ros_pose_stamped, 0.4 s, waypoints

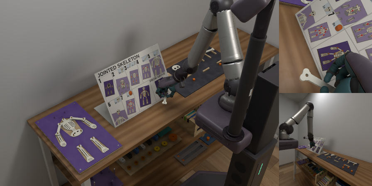R 409 88 90, -1 0 -100, 78 63 -1, 2, tips 18 34 106, 19 57 108, 7 45 63, -10 42 56, -22 41 51. Base. Camera -564 1105 1364, 57 -49 -66, -65 -76 0
pose: {position: {x: 0.4091, y: 0.0876, z: 0.0905}, orientation: {x: -0.432, y: -0.902, z: 0.002, w: 0.003}}
gripper: {position: 0.0020}
thumb: {thumb_x: 0.0177, thumb_y: 0.0338, thumb_z: 0.1064}
index: {index_x: 0.0186, index_y: 0.0568, index_z: 0.1083}
middle: {middle_x: 0.0066, middle_y: 0.0449, middle_z: 0.0627}
ring: {ring_x: -0.0100, ring_y: 0.0422, ring_z: 0.0561}
little: {little_x: -0.0219, little_y: 0.0414, little_z: 0.0509}
base: {forward: 0.0000, left: 0.0000, turn_left: 0.000}

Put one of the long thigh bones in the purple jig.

pose: {position: {x: 0.4039, y: 0.2128, z: 0.0897}, orientation: {x: -0.356, y: -0.934, z: 0.004, w: 0.004}}
gripper: {position: 0.0000}
thumb: {thumb_x: 0.0179, thumb_y: 0.0397, thumb_z: 0.1033}
index: {index_x: 0.0190, index_y: 0.0508, index_z: 0.1050}
middle: {middle_x: 0.0067, middle_y: 0.0450, middle_z: 0.0627}
ring: {ring_x: -0.0100, ring_y: 0.0436, ring_z: 0.0554}
little: {little_x: -0.0217, little_y: 0.0421, little_z: 0.0511}
base: {forward: 0.0000, left: 0.0001, turn_left: 0.000}
